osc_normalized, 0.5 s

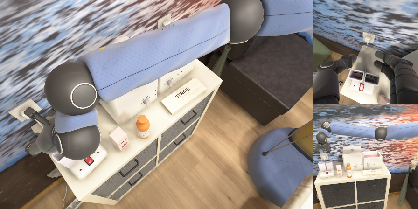R 987 -791 241, 23 -67 -71, -95 -32 -1, 50, tips 0 -37 177, 15 35 178, -15 35 178. Camera 901 -437 802, -31 -33 -89, -75 66 2

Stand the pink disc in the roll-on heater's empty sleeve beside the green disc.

done
